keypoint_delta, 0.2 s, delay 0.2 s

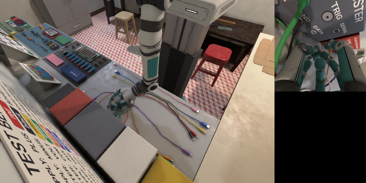R -161 619 367, -86 43 -28, -38 -16 91, 16, tips 0 -18 147, 28 -9 147, 6 6 146, 12 -17 93, -8 -3 146. Base. Camera 669, -2 80 60, 100 3 0

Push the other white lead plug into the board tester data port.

R502509500487485514491474503t500500500i500500500m498499499r500500500l505502498 B500500500
